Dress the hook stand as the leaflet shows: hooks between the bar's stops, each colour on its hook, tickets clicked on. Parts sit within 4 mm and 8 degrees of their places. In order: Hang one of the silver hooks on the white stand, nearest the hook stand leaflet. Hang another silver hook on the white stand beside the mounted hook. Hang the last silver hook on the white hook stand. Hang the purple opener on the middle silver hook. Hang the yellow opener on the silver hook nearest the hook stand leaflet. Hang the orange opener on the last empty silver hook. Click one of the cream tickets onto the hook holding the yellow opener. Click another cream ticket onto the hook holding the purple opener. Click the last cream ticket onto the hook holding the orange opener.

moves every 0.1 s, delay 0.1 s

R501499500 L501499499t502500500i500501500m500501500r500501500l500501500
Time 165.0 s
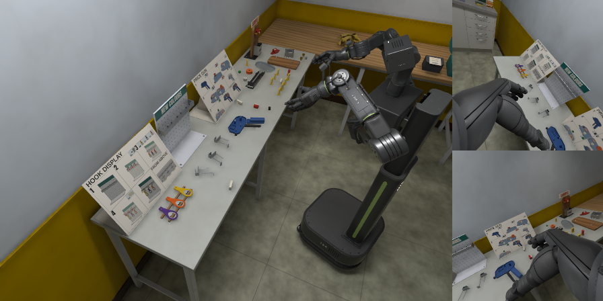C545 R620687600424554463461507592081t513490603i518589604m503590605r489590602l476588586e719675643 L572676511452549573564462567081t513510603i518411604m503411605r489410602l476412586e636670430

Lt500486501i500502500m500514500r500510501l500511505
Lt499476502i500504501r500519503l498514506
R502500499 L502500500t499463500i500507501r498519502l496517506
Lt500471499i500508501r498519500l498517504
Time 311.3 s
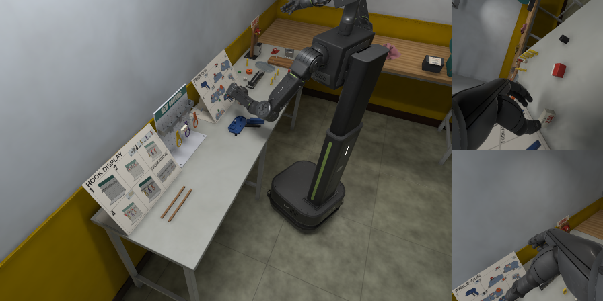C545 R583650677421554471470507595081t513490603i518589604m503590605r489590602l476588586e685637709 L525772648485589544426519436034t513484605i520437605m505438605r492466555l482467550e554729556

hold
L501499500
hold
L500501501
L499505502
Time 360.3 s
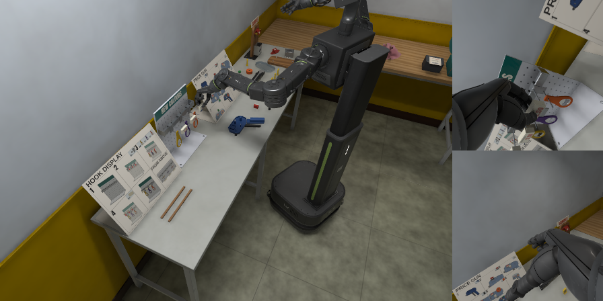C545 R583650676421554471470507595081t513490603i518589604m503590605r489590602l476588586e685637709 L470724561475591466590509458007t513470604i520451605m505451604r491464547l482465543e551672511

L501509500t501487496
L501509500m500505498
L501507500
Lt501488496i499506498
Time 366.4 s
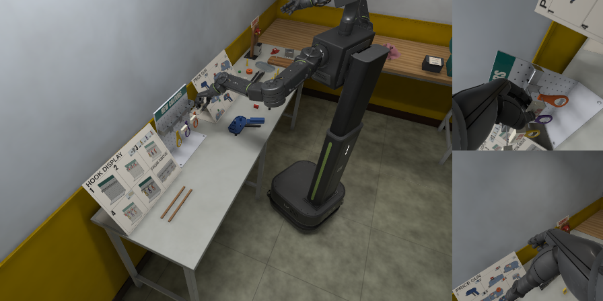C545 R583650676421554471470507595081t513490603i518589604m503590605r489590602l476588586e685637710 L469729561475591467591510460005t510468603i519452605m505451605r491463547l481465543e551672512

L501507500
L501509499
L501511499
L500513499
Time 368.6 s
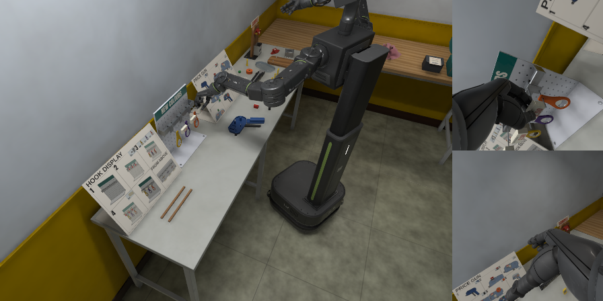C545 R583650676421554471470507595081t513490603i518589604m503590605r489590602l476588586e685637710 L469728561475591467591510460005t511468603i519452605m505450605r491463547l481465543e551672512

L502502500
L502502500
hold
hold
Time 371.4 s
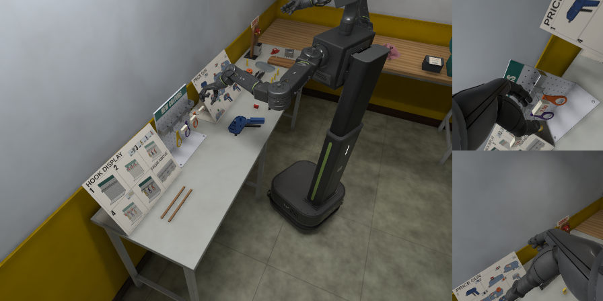C545 R583650676421554471470507595081t513490603i518589604m503590605r489590602l476588586e685637710 L478719563475591467591510460034t512484604i520438605m505437605r492466555l482467550e556673508

L501499499
hold
L505498498t501506500i500494500m500494500
L510497496t501512500i500488500m500488500
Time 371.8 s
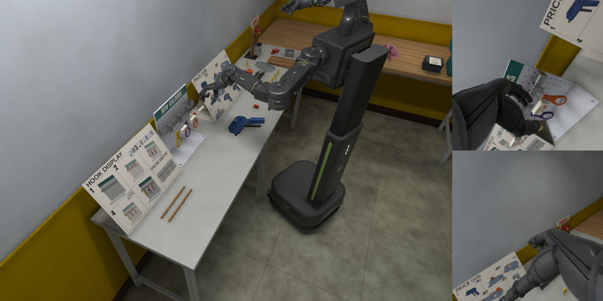C545 R583650676421554471470507595081t513490603i518589604m503590605r489590602l476588586e685637710 L478719562475591467591510460034t512484604i520437605m505437605r492466555l482467550e556673508

L520496491t500517500i500484500m500484500
L531494485i500487500m500488500
L541492480i500493500
L547491477t500503500
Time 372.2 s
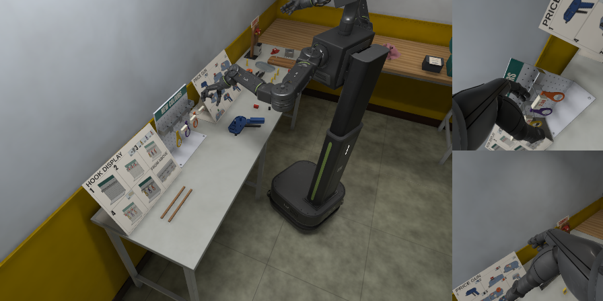C545 R582650676421554471470507595081t513490603i518589604m503590605r489590602l476588586e685637710 L485718559475591467591510460067t512500604i520420605m506421605r492466555l482467550e565674503

L549491477e551504479
L548492477
L542492480
L533494485
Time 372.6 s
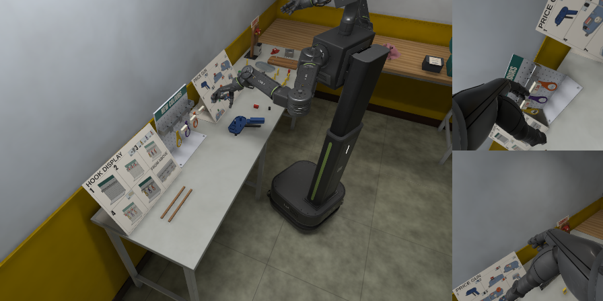C545 R583650676421554471470507595081t513490603i518589604m503590605r489590602l476588586e685637710 L500715552475591467591511460070t512502604i520419605m506420605r492466555l482467550e582674497

L522496490
hold
hold
hold
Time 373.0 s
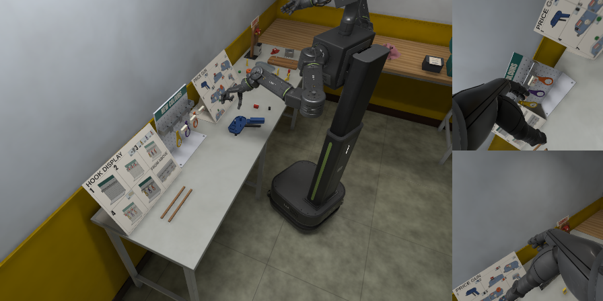C545 R583650676421554471470507595081t513490603i518589604m503590605r489590602l476588586e685637710 L507714549475591467591510460070t512502604i520419605m506420605r492466555l482467550e588674496

hold
hold
hold
hold
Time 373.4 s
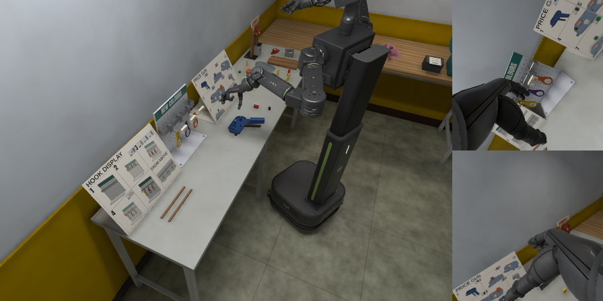C545 R583650676421554471470507595081t513490603i518589604m503590605r489590602l476588586e685637710 L507714549475591467591510460070t512502604i520419605m506420605r492466555l482467550e588674496

hold
hold
hold
hold
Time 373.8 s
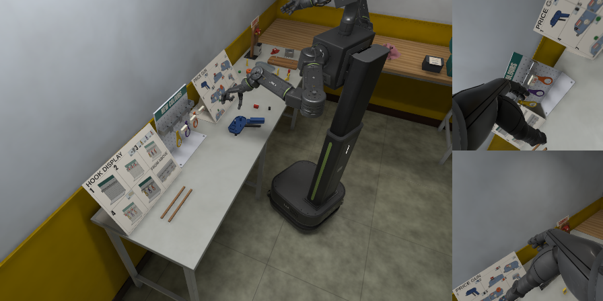C545 R583650676421554471470507595081t513490603i518589604m503590605r489590602l476588586e685637710 L507714549475591467591510460070t512502604i520419605m506420605r492466555l482467550e588674496

hold
hold
hold
hold
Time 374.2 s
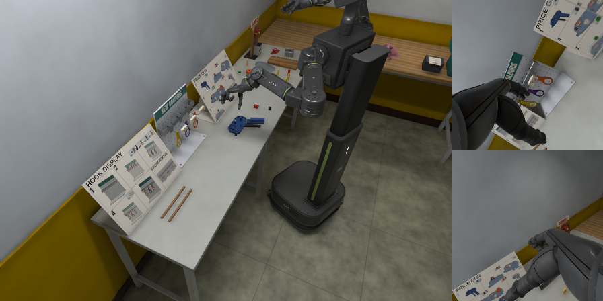C545 R583650676421554471470507595081t513490603i518589604m503590605r489590602l476588586e685637710 L507714549475591467591510460070t512502604i520419605m506420605r492466555l482467550e588674496

done
